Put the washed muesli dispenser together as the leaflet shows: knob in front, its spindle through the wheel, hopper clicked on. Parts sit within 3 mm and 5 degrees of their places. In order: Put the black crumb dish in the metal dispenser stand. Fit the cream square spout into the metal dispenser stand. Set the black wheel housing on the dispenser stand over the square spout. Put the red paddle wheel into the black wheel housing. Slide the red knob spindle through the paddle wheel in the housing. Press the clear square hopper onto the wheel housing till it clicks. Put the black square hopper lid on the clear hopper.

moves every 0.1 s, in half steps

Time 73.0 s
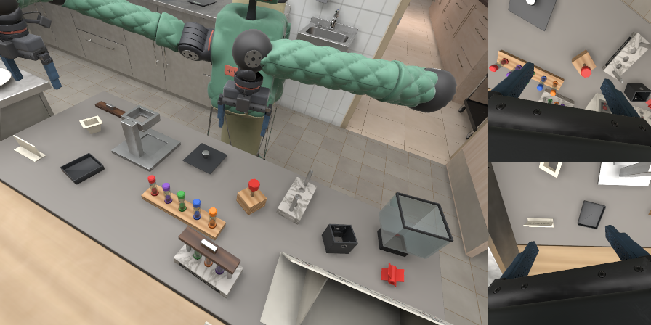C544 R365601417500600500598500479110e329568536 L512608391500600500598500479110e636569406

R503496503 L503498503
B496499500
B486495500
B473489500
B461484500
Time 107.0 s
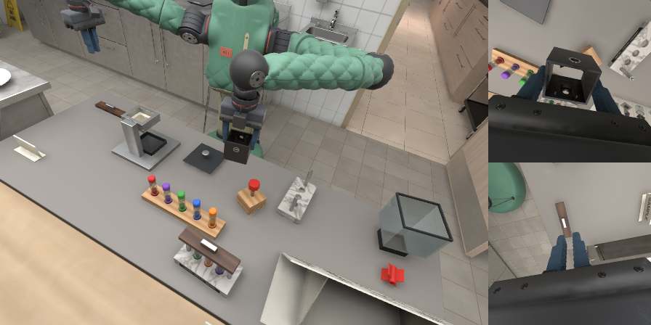C544 R382599473500600500455500411012e323562584 L508616387500600500597500475070e619577450

L398492558500508500500
L395492561500508500500
L400492558500508500500e423492478
L397492560499508502500e417490478
R503496503 L400492558499508502500e416494480
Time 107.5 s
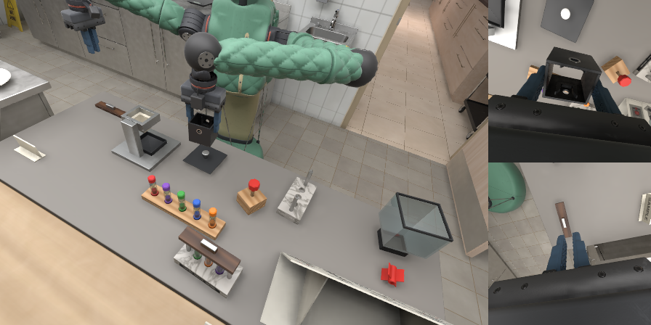C544 R382599473500600500455500411012e323562584 L481615402500600500595500468070e602574445

L395492559501508502500e409494482
L398492558502508501500
L398490558500508500500
L400492558500508500500
L397492560499508502500
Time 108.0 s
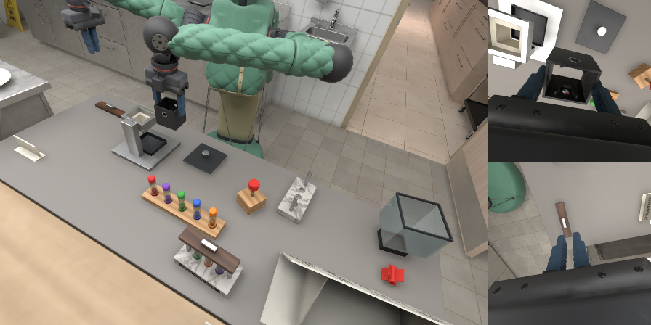C544 R382599473500600500455500411012e323562584 L454613416500600501592500461070e580571442

L397494560499508502500
L400492558499508502500e398496500
L402494557500508500500e397496504
L418502547500506500500e411500506
L435514537500506500500e426512504
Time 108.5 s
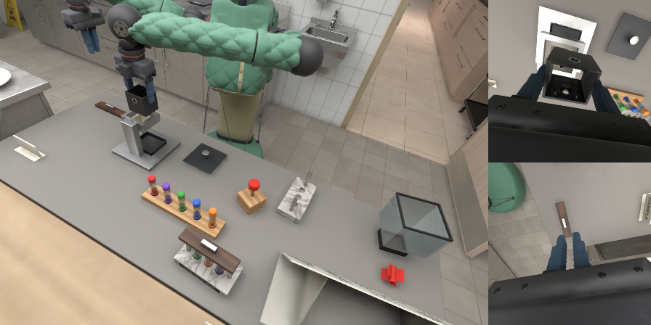C544 R381599473500600500455500411012e323562584 L430614430500600501590500455070e557569443

L464524523
L487528511
L499518504499500502500
hold
hold
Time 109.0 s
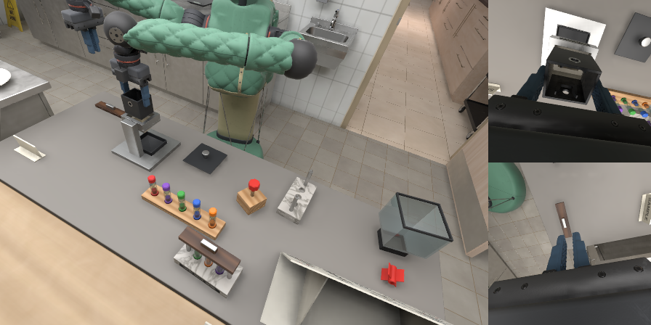C544 R382599473500600500455500411012e323561583 L426619432500600500589500454070e552572443

hold
L501498502
hold
L506498502
hold
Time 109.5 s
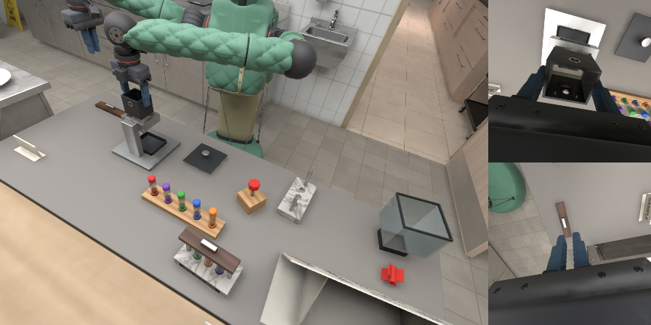C544 R382599473500600500455500411012e323562584 L426619432500600500589500454070e552572443

hold
hold
L502498501
L502500501
L504502501
L503504503
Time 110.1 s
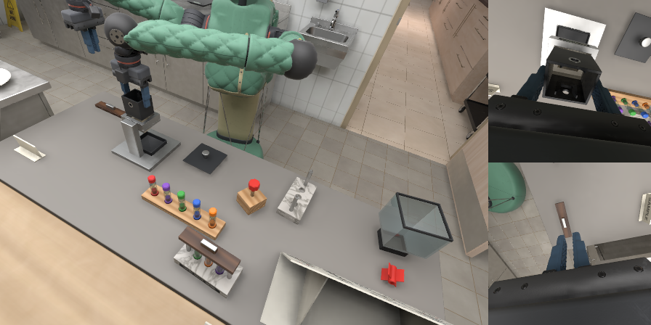C544 R382599473500600500455500411012e323562584 L426620432500600500589500454070e553572443

L503506503
L501508502
L502508501
L502508501
L503508503
